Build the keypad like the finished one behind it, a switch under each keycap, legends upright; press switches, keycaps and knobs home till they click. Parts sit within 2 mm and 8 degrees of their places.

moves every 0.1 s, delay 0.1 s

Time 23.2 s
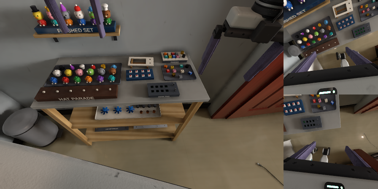C552 R564568323500600500598500480128e612512267 L448552355500600500598500480128e403499297 E513552

hold
B500500503
B502500511
B504500521
R499500501 B505500532
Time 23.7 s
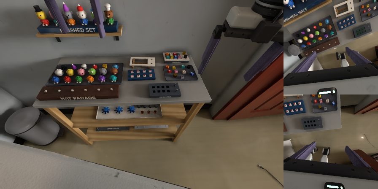C552 R564568323500600500598500480128e612512267 L448552355500600500598500480128e402499297 E513552

L499501500 B506500541
L498500499 B508500550
B510501558
R499500501 B510501564
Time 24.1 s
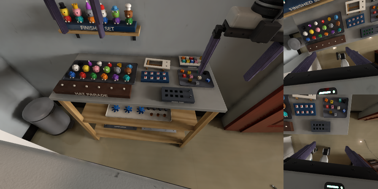C552 R563568323500600500598500480128e613512264 L448552354500600500598500480128e404499299 E513552

B511501569
B512501574
B512501576
B512501577
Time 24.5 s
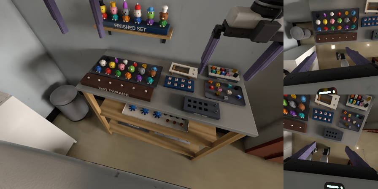C552 R563568323500600500598500480128e613512263 L448552354500600500598500480128e404499299 E513552

B512501576
L499500500 B512500574
B511500571
B510501566
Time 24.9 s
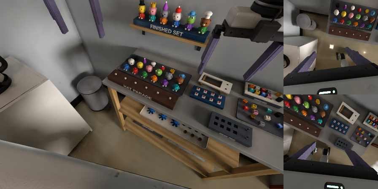C552 R563568323500600500598500480128e613512263 L448552354500600500598500480128e404499299 E513553

B509501560
B508501552
L501499500 B507500544
L502499500 B506500535
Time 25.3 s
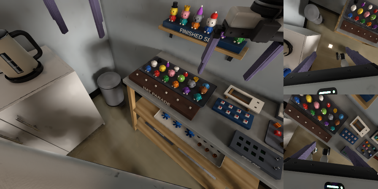C552 R563568323500600500598500480128e612512265 L448552355500600500598500480128e403499298 E513553

B504500525
R501500500 B502500514
R502500499 L501500500
hold
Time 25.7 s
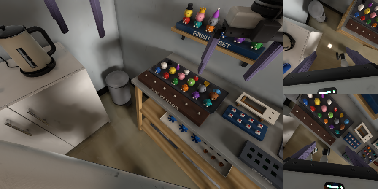C552 R564568323500600500598500480128e612512267 L448552355500600500598500480128e403499297 E513553

hold
R499500500
hold
hold
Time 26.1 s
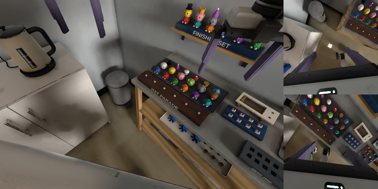C552 R564568323500600500598500480128e612512267 L448552355500600500598500480128e403499297 E513552

hold
E488497
E462491
E429482
E400475
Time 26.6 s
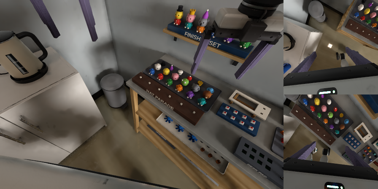C551 R555569328500600500599500489128e608513276 L438552349500600500599500489128e397500288 E507551

E385471
E387472
E408477
E441485
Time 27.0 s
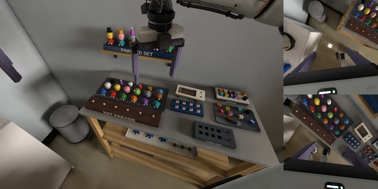C544 R504571341500600500593500536128e576515320 L391554306500600500593500536128e383502232 E480544

hold
hold
hold
hold
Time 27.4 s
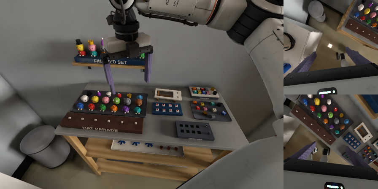C542 R488572340500600500587500549128e562516329 L381555288500600500587500549128e384503215 E471542

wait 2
R504505503500507500460
R508512507500515500460
R515523513500528500460
R522532517500540500460
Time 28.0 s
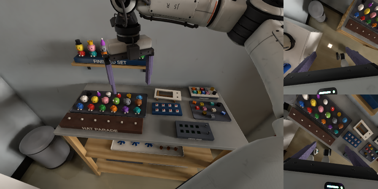C542 R490574342500600500592500539114e563517330 L381555288500600500587500550128e384503214 E471542

R526537521500547500460
R527539522500550500460e522513498
R527540522500551500460
R527540523500551500460
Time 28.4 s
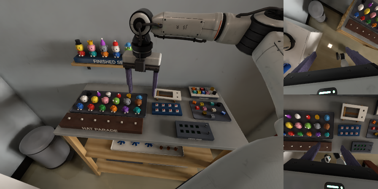C542 R500590351500600500596500472082e572523330 L381555288500600500587500550128e384503214 E471542

R528540523500551500460
R528539522501551500465
R526537521501549500500e512511497
R524534519500544500500
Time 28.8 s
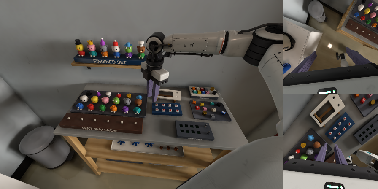C542 R512608361500600500547500412021e580530329 L381555288500600500587500550128e384503214 E471542

R517525514500532500500
R510516509501520500500
R505509504501509500500
R501506501
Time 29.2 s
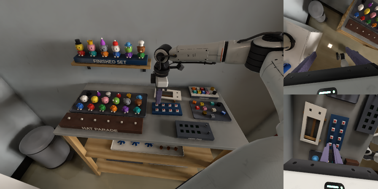C542 R520619368500600500498500400013e582534328 L381555288500600500587500550128e384503214 E471542

hold
hold
hold
R500505500
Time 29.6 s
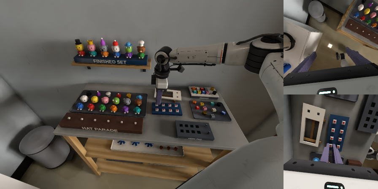C542 R520621368500600500496500400013e582535329 L381555288500600500587500550128e384503214 E471542

R500510500
R500510500
R500506500
hold
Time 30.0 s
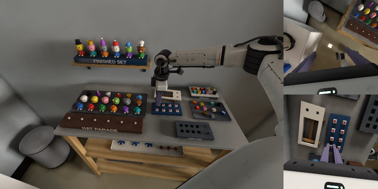C542 R520624368500600500496500400013e581536329 L381555288500600500587500550128e384503214 E471542

hold
R500500500500500500487
hold
hold
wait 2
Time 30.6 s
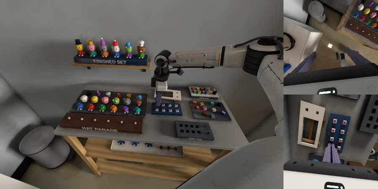C542 R521625368500600500496500400003e581536329 L381555288500600500587500550128e384503214 E471542

hold
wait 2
R500493500
R501486499
R503482495
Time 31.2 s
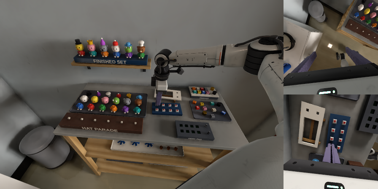C542 R521622368500600500496500400003e582536329 L381555288500600500587500550128e384503214 E471542

R507483490
R515486481500501499500
R522490472
R525494466499501500500
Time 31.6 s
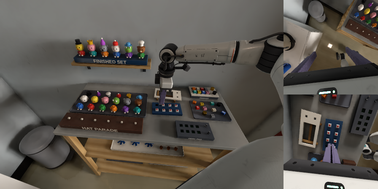C542 R526616361500600501495501400003e588533326 L381555288500600500587500550128e384503214 E471542

R526498464499501500500e533501479
R527500464499501500500e533501476
R527502465499501500500
R525504466
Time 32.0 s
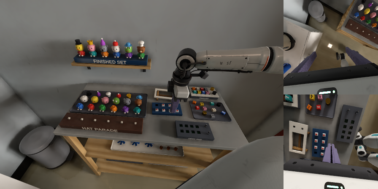C542 R538615346500600501494501400003e603534316 L381555288500600500587500550128e384502214 E471542

R523506470499501499500
R517509478
R510511486
R505510494500500500500
